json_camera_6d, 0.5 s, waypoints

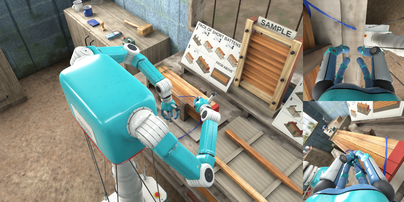R 253 -8 1481, -12 -39 91, 20 89 41, 0, tips 0 -4 125, 7 0 126, 0 4 127, -7 0 127. L 111 95 1545, 22 80 56, -13 59 -80, 29, tips 0 21 123, 22 0 123, 0 -21 123, -21 0 123. Base. Camera 2093, -6 -70 -71
{"right": {"position": [0.253, -0.008, 1.481], "rotation": [0.973, -0.230, 0.033, 0.197, 0.892, 0.408], "gripper": 0.000, "thumb": [0.000, -0.004, 0.125], "index": [0.007, 0.000, 0.126], "middle": [0.000, 0.004, 0.127], "ring": [-0.007, 0.000, 0.127]}, "left": {"position": [0.111, 0.095, 1.545], "rotation": [0.967, -0.105, -0.233, -0.128, 0.590, -0.797], "gripper": 0.029, "thumb": [0.000, 0.021, 0.123], "index": [0.022, 0.000, 0.123], "middle": [0.000, -0.021, 0.123], "ring": [-0.021, 0.000, 0.123]}, "base": [0.000, 0.000, 0.000]}

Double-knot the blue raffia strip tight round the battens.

{"right": {"position": [0.253, -0.008, 1.481], "rotation": [0.972, -0.231, 0.033, 0.198, 0.891, 0.408], "gripper": 0.000, "thumb": [0.000, 0.015, 0.114], "index": [-0.018, 0.000, 0.107], "middle": [0.000, -0.024, 0.111], "ring": [0.020, 0.000, 0.109]}, "left": {"position": [0.153, 0.145, 1.540], "rotation": [0.963, -0.118, -0.243, -0.125, 0.600, -0.790], "gripper": 0.030, "thumb": [0.000, 0.022, 0.123], "index": [0.022, 0.000, 0.123], "middle": [0.000, -0.022, 0.124], "ring": [-0.021, 0.000, 0.123]}, "base": [0.000, 0.000, 0.000]}
